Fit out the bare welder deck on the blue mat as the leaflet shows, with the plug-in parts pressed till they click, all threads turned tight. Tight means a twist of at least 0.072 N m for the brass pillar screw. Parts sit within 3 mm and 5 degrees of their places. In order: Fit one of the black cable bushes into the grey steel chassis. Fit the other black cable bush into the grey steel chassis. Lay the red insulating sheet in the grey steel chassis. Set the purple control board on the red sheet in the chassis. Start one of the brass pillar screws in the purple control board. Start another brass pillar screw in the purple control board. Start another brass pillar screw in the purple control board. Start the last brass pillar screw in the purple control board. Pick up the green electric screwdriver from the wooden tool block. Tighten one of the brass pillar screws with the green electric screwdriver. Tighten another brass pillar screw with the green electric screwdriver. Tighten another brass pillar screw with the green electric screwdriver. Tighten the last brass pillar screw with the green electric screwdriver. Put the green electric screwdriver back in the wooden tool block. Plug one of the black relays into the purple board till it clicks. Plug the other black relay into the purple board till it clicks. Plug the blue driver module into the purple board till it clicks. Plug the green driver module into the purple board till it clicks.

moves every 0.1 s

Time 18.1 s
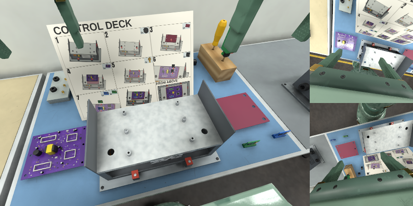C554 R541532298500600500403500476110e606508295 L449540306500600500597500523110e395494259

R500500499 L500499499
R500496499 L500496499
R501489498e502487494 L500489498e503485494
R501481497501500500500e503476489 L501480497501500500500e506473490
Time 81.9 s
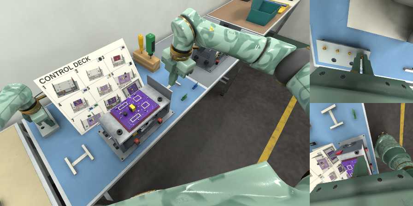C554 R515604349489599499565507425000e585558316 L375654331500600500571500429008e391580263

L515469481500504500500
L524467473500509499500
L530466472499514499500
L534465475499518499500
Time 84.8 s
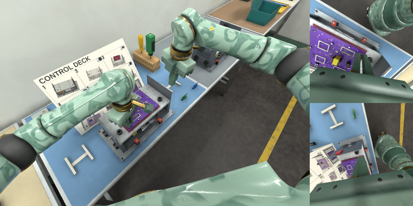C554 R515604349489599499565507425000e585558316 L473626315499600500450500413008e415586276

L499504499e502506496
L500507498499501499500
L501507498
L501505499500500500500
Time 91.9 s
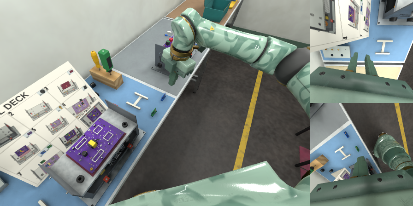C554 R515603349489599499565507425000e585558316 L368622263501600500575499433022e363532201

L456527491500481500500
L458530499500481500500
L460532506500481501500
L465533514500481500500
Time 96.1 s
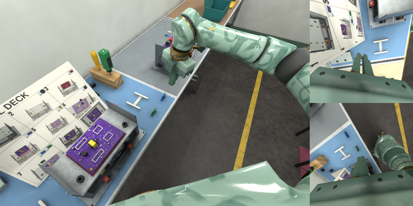C554 R515603349489599499565507425000e585558316 L381613269499600499554500416008e362534203

L539486524500518499500
L540492525500518499500
L541497526500518500500e503548539
L541503525500518500500
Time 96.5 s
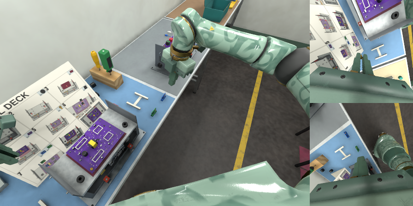C554 R515604349489599499565507425000e585558316 L398610280500600500529500404008e362553215

L541508523500518500500
L540514521500518500500
L538518518500518500500
L534520513500514500500
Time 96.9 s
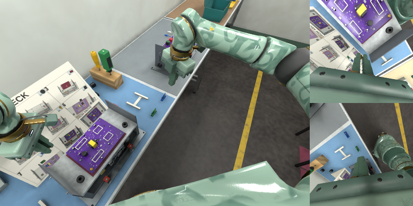C554 R515604349489599499565507425000e585558316 L415617288500600499502499400008e368569233

L530520509501508500500
L521518506501504500500
L510516502
L503512500
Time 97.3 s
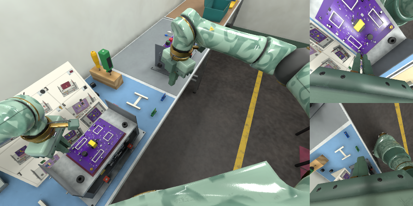C554 R515604349489599499565507425000e585558316 L423625291500600499497499400008e374577239

hold
hold
hold
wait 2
L500501498501500499500
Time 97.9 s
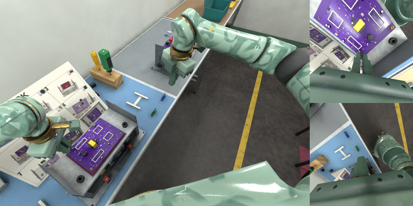C554 R515604349489599499565507425000e585558316 L423626291500600499497499400008e374578238

L500502496
L499503497
L500503499
L501503500e502506497
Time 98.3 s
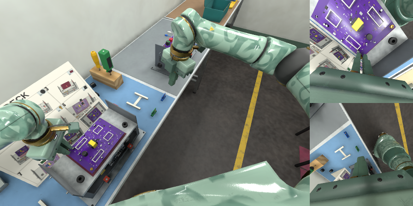C554 R515604349489599499565507425000e585558316 L423627290501600500497500400008e374578237

L501504500
L501505499501500500500
L501505499
hold
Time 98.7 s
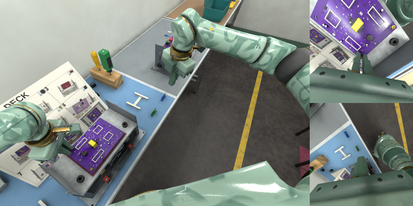C554 R515604349489599499565507425000e585558317 L423628290500600502497502400008e375580236

hold
hold
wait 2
L500501499
L501499500
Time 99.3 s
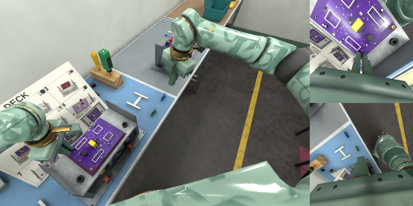C554 R515604349489599499565507425000e585558316 L423628290501600501497501400008e375580236

L501498500
L500499499
L500501499
L500503500
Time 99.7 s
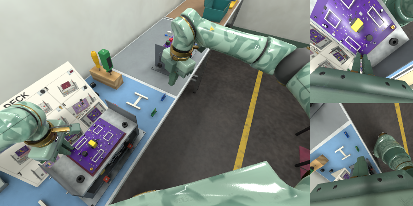C554 R515604349489599499565507425000e585558316 L423628290501600501497501400008e375580236

L500503500
L500503500
hold
hold
hold
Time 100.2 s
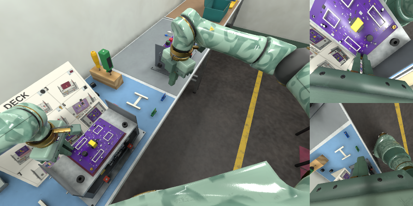C554 R515604349489599499565507425000e585558316 L423629290501600501497501400008e375580236

L500500500500500501514
hold
hold
hold
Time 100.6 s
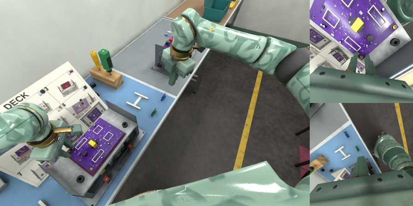C554 R515604349489599499565507425000e585558316 L423630290500600501497501400022e375580236

L500493499
L498481499
L490472497500497499500
L478468493500492499500
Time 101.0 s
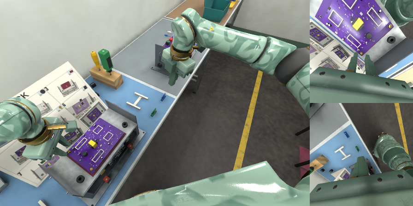C554 R515604349489599499565507425000e585558316 L421622289500600501499501400022e372575236

L469469489500488500500
L465473485500484500500
L464479482500482500500
L462486480499481500500
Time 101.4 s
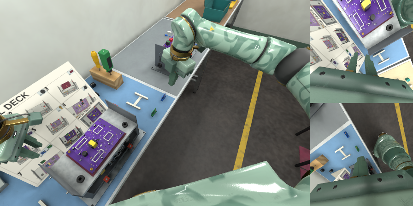C554 R515604349489599499565507425000e585558316 L407611284500600502521502402022e364561225

L462493478499481499500
L462499476500481499500
L461504476500481500500
L461509477499481500500
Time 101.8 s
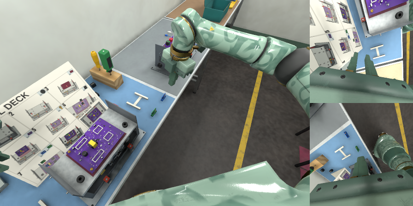C554 R515604349489599499565507425000e585558316 L390610274500600501548501412022e361543208

L462514479499481500500
L463518480500481500500
L464520482500481500500
L464522485500481500500
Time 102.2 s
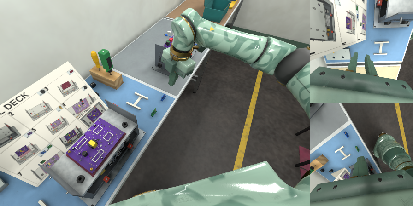C554 R515604349489599499565507425000e585558316 L374617265501600501571500430022e363531201

L464524489500481500500
L464526492500481501500
L464527497500481501500
L465527502500481500500
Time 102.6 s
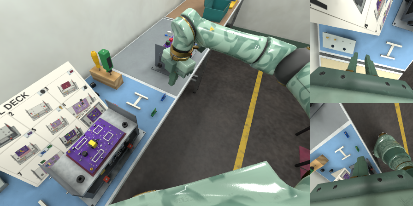C554 R515604349489599499565507425000e585558316 L357629262500600501588500453022e362534202

L465526507500481500500
L466525513500481500500
L468523518500482500500
L470521523500482501500
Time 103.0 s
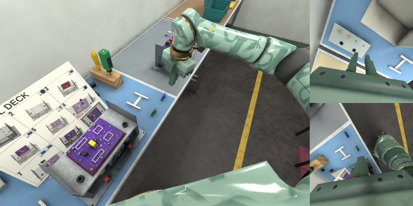C554 R515604349489599499565507425000e585558316 L342640267501600500598499480022e362548208

L473518526500485501500
L476515527500490500500
L483513522500495500500
L493513512
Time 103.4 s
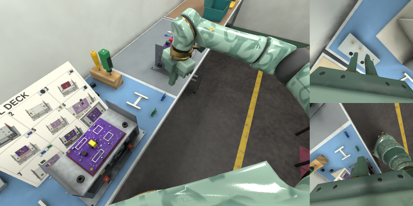C554 R515604349489599499565507425000e585558316 L332647277501600500600499496022e365563220

L499510505500500501500
L501505502
hold
hold
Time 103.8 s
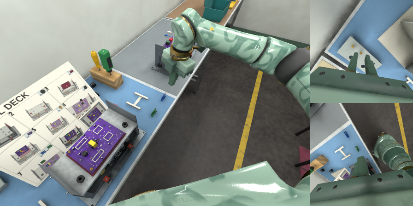C554 R515604349489599499565507425000e585558316 L331650278500600500600500497022e365565222

hold
L500499500
hold
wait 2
L500508500
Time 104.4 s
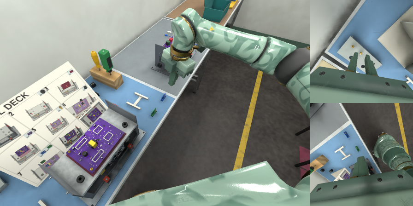C554 R515604349489599499565507425000e585558316 L331650278500600500600500496022e365565222

L500516499500499500500
L500516499
L500512500
L500507500500500501500
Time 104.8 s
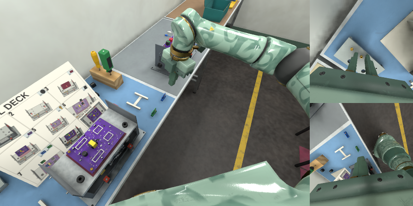C554 R515604349489599499565507425000e585558316 L331657278500600500600500497022e367569225

L500502500
hold
hold
L500499499500500500478
hold
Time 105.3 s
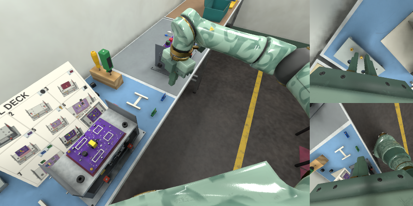C554 R515604349489599499565507425000e585558316 L331657278500600500600500497008e367569225

hold
hold
L500493500
L500482500
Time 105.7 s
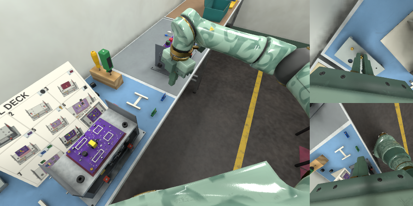C554 R515604349489599499565507425000e585558316 L331655278499600500600501497008e367569224

L506473494500501500500
L517469482500503500500
L527468474500508499500
L533467473500514499500
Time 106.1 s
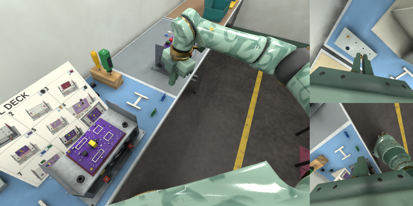C554 R515604349489599499565507425000e585558316 L339642271499600500599501489008e363555213

L537467477500518499500
L540466481500519499500
L543467487499519499500
L545469494499519499500
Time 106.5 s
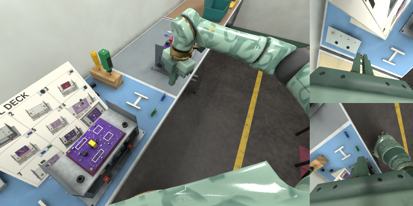C554 R515604349489599499565507425000e585558316 L356627264499600500592501462008e362535203

L546472503500519499500
L547476510500518499500
L547481516500518499500
L547485521500519499500
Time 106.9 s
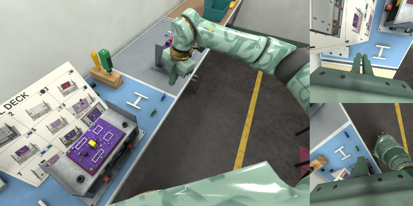C554 R515604349489599499565507425000e585558316 L376618268500600500579501438008e362533203

L547488526500519500500
L545492529500519500500e499552529
L544495531500518500500e503553538
L544497533500519500500
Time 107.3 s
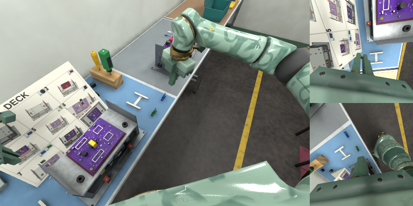C554 R515603349489599499565507425000e585558316 L396614281500600500558500419008e362553215

L543500533500519500500
L541502534500518500500
L541503534500518500500
L540505535501518500500
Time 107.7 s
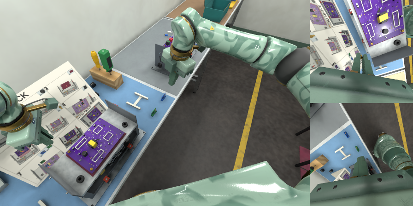C554 R515603349489599499565507425000e585558316 L414616296500600500533500406008e369569237

L540506535501518500500
L540507535501518500500e532519544
L539508534501518500500e535518540
L537509534501518500500e536516536
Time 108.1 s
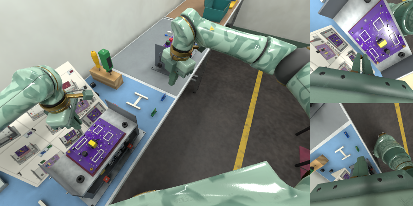C554 R515604349489599499565507425000e585558316 L431619311500600500506500400008e383578256

L534509531501514500500e535512531
L529508527501507500500e531509524
L520509518e523508515
L509512508e513509504
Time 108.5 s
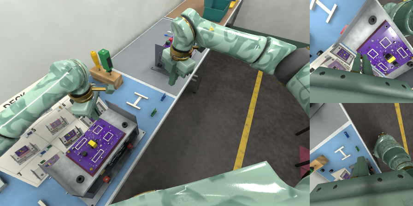C554 R515604349489599499565507425000e585558316 L442623322500600500496500400008e396582268

L502511502e506508498
L499505500
L499501499500500500500
hold
hold
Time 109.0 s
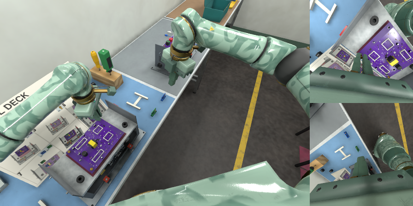C554 R515604349489599499565507425000e585558316 L443625322500600501496501400008e398584267

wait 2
L499502499501499500500
L499504499
L499505499
L499504500
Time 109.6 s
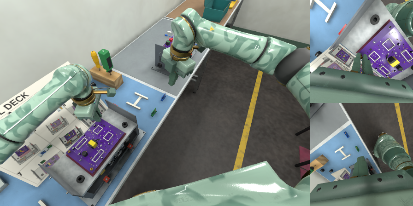C554 R515604349489599499565507425000e585558316 L442627322500600501497501400008e398585266

L500504500
L502504500
L501505500
L500505500
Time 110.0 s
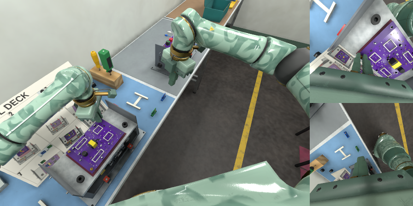C554 R515604349489599499565507425000e585558316 L442629322500600501497501400008e398586266

L500503500
hold
L500500500501500501500
hold
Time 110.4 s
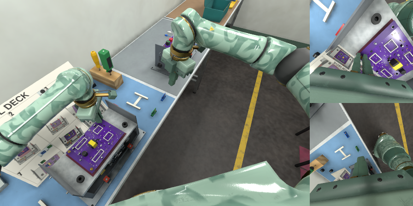C554 R515604349489599499565507425000e585558316 L442630322499600501497501400008e399586265

hold
L500499500500500500514
hold
hold
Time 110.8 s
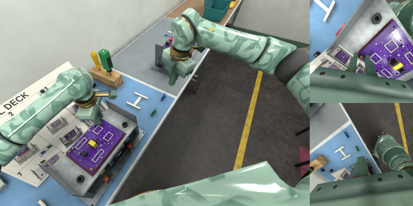C554 R515604349489599499565507425000e585558316 L442630322499600502497502400022e399586265

hold
L500498499
L499489498
L494481495
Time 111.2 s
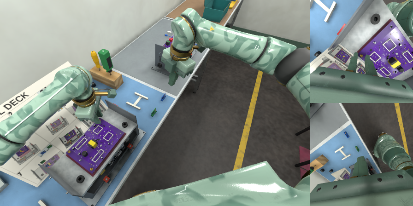C554 R515604349489599499565507425000e585558316 L442627321499600502497502400022e398585266

L479481486500496500500
L465485477500491499500e467490476
L457488470500484499500e463489466
L455490466499479499500e462485461
